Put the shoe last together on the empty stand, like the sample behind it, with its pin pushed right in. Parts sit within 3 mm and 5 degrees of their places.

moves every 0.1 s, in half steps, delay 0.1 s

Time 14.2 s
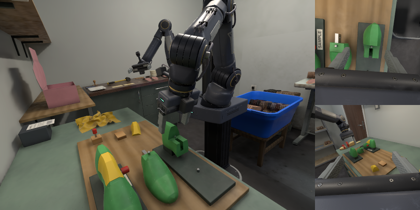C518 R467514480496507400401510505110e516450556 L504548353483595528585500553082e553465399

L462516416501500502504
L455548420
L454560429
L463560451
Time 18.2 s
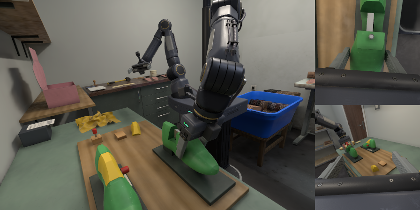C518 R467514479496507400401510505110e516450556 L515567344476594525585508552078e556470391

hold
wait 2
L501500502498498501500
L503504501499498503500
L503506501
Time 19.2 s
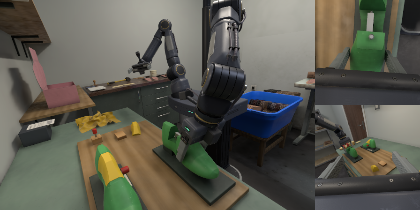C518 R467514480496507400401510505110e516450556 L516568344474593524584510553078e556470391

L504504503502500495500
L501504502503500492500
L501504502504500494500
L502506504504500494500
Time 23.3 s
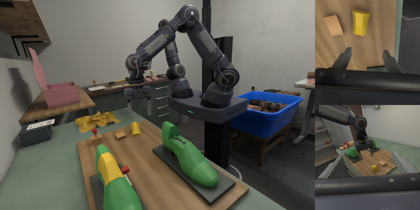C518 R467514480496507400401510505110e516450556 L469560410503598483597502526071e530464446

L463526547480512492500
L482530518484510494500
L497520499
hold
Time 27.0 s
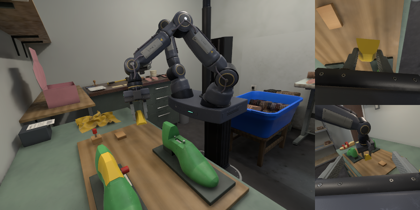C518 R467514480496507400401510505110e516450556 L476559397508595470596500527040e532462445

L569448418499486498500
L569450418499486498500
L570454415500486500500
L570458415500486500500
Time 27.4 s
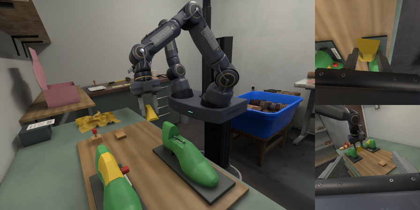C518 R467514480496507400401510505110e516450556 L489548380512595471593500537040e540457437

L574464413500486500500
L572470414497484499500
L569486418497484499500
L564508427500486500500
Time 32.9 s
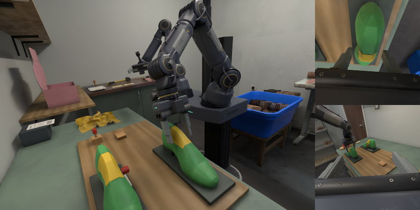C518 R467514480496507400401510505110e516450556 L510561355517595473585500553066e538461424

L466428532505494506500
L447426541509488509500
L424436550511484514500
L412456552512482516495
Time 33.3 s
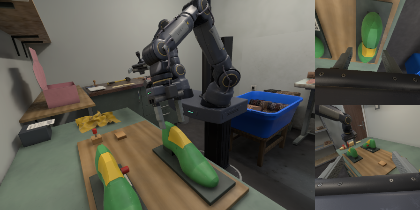C518 R467514480496507400401510505110e516450556 L501547362513597478581502558063e541458428

L403476552515482517500
L397490550515482517497
L393502550516480519500
L390508549514480520497
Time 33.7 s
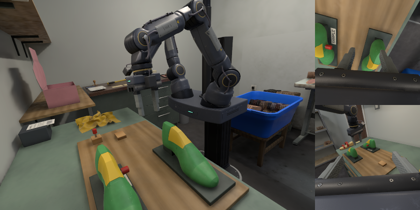C518 R467514480496507400401510505110e516450556 L477543375502599490571505570055e534462428

L396516546514480520500
L396518546516480519497
L395522544517478521500
L392522543516478523497
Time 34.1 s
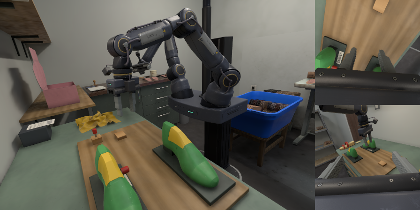C518 R467514480496507400401510505110e516450556 L456547384490600500559505580049e525471427

L394524542516476523500
L398524541518476523500
L405526537518476523500
L416528532516478523500
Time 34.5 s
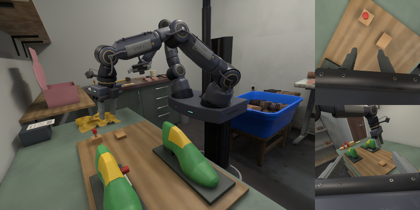C518 R467514480496507400401510505110e516450556 L436551392477597508546503589046e516481425

L443524521514482520500
L469518510510486515497
L489508501504492509500
hold
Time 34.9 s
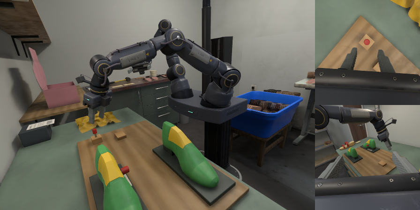C518 R467514480496507400401510505110e516450556 L426556396464592513535500594046e515484424

hold
hold
hold
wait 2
L495520503501500502500
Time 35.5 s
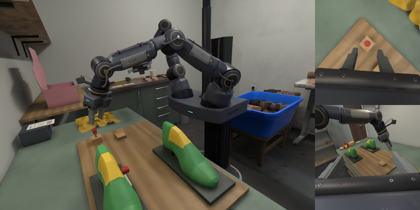C518 R467514480496507400401510505110e516450556 L426556396464592513535500594043e515484424

L486542507
L481558507
L481552507500498500484
L486540507
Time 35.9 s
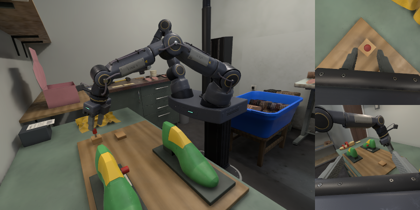C518 R467514480496507400401510505110e516450556 L422566397463592513534500594043e511491424

L490528507
L496514502501500502500
L500504500
hold
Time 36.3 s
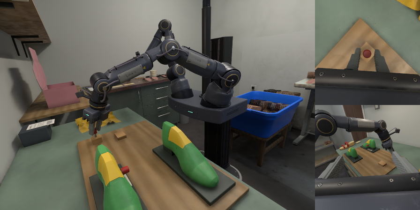C518 R467514480496507400401510505110e516450556 L420570398463592514534500594027e510494423

L502496499500500500480
hold
hold
hold
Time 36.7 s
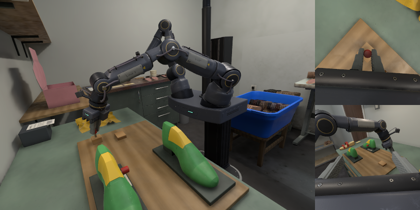C518 R467514480496507400401510505110e516450556 L420570398463592514534500594016e509494423

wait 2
L503476501
L503454501
L504448500495502504500
L507460501493504508500
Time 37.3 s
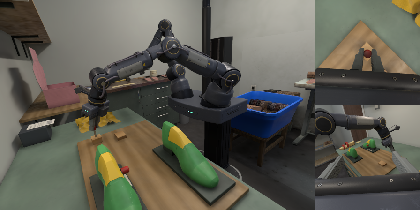C518 R467514480496507400401510505110e516450556 L420564398462592513534501594016e511491424

L510460502487506515500
L512452501481506520500
L516442501475508526500
L519438502473510526500e549428532
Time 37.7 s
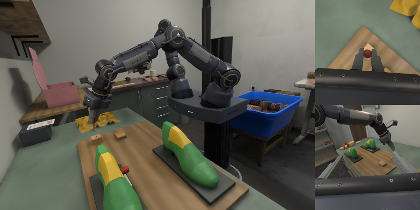C518 R467514480496507400401510505110e516450556 L422554398451587504537517591016e518478429

L519436502472510529500
L521438498474510528500
L531448496473510526500
L542456491470508526500
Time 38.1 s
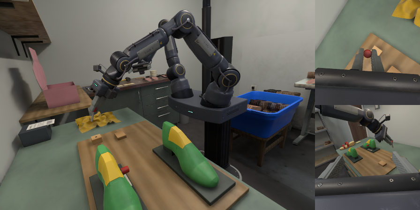C518 R467514480496507400401510505110e516450556 L426542398434575493538542583016e530465431

L553464485469508524500
L560472482468508522500
L569480478468508522500
L576486474468506520500
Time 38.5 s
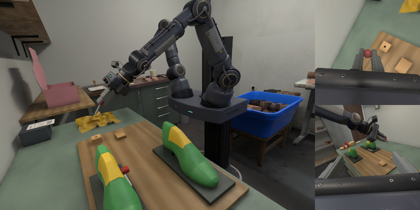C518 R467514480496507400401510505110e516450556 L438537395422560481533565568016e546457422

L584490471468504520500
L586492472466504521500
L590496470466506521500
L596500469465506519500e560504462
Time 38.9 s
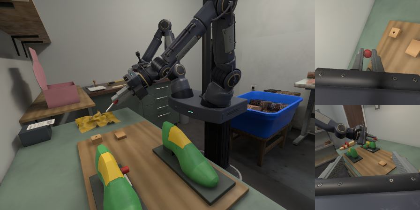C518 R467514480496507400401510505110e516450556 L458536387413539471523585546016e563457407

L600506467465504519500e548504475
L601508469465504519500e536508478
L605512465464504517500
L609514463464502517500
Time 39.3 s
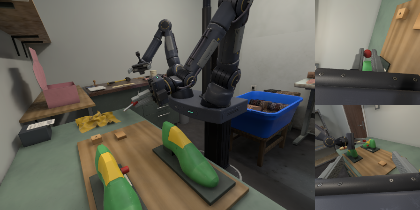C518 R467514480496507400401510505110e516450556 L476537381408522467514596526016e572458402

L610516465466502517500
L606518466466504517500
L604522467467506514500
L606528466467506514500
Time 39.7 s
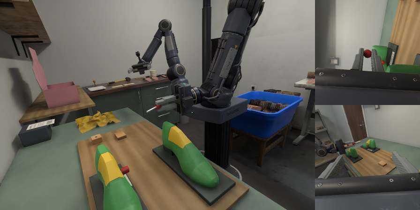C518 R467514480496507400401510505110e516450556 L498541374406503466503600502016e575464392

L603534470470506512500
L604544472473508509500
L599558474478512504500
L586570481485514496500
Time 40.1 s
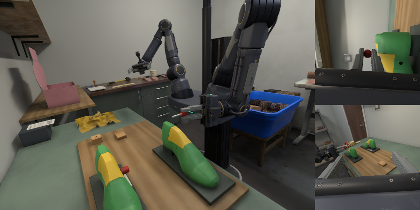C518 R467514480496507400401510505110e516450556 L519549369404491473496599484016e579476379

L560580491497516488500e503562456
L531580500505516482500e491544471
L508566507511512481500e485528483
L499546507510508484500
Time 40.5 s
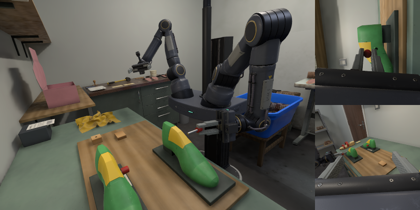C518 R467514479496507400401510505110e516450556 L527565368402501483503599486016e579486372

L496522506506504490500
hold
hold
hold
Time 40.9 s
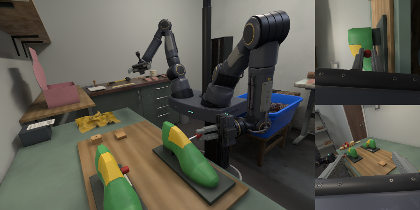C518 R467514480496507400401510505110e516450556 L526568369401506485508599488016e578487372

hold
L497500499
L494500496498502501500
L491500495
L490500494
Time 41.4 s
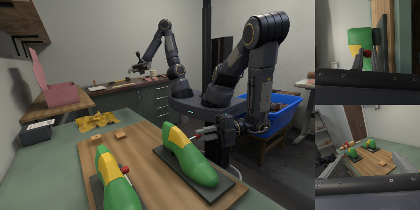C518 R467514480496507400401510505110e516450556 L525568368401505485507599488016e577487372

L491500495
L491498495
L491498495
L490498494
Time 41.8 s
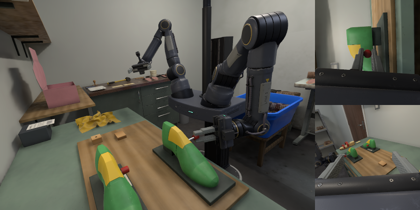C518 R467514480496507400401510505110e516450556 L523568366401505485507599488016e576487372

L491498495
L491498495
L491498495
L491498495
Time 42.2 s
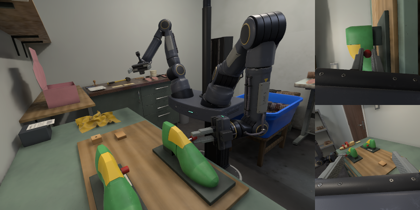C518 R467514480496507400401510505110e516450556 L521568365401505485507599488016e575487372

L491498495
L491498495
L491498495
L491498495
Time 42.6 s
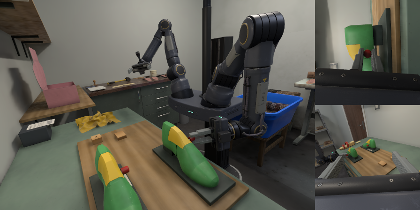C518 R467514480496507400401510505110e516450556 L518568364401505485507599488016e574487373

L491498495
L490498494
L490500494
L491498495
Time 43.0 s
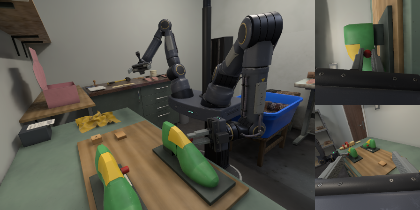C518 R467514480496507400401510505110e516450556 L516568362401505485507599488016e573487373

L492498497
L492498497
L495498498
hold
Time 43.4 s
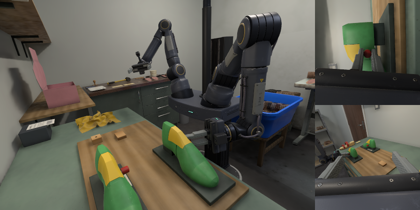C518 R467514480496507400401510505110e516450556 L515568362401505485507599488016e573487373

hold
L500498500500500500524
hold
hold
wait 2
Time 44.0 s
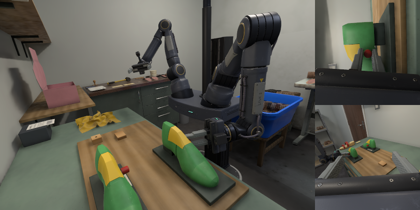C518 R467514480496507400401510505110e516450556 L514568361401505486507599488033e573486373

hold
L506498504
L521496512
L540490518
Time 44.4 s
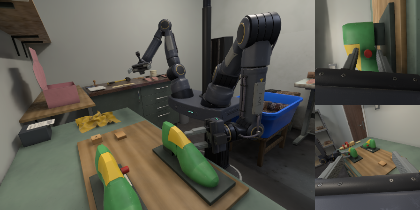C518 R467514479496507400401510505110e516450556 L516568362401506485507599488040e573486373

L552470524
L553450521
L543432515
L529426506
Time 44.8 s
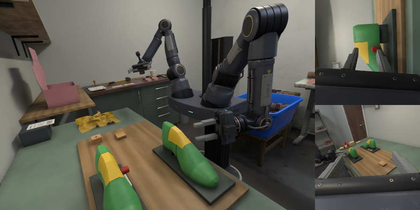C518 R467514480496507400401510505110e516450556 L526559366401506485507599488040e580478378

L516436501
L509454500
L504474500
hold
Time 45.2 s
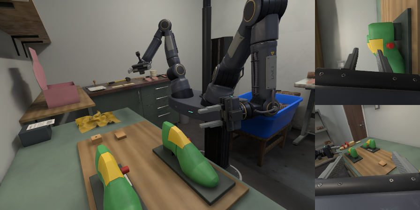C518 R467514480496507400401510505110e516450556 L528549366401506485507599488040e584469386

hold
hold
hold
hold
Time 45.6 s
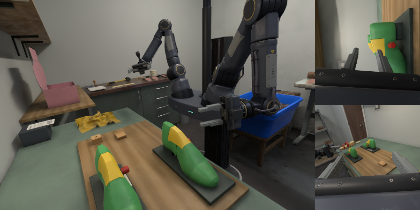C518 R467514480496507400401510505110e516450556 L528549365401505486507599488040e584469386

hold
hold
hold
hold
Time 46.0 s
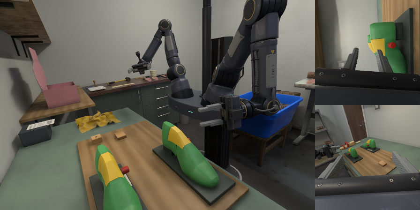C518 R467514480496507400401510505110e516450556 L528549365401505486507599488040e584469386

done
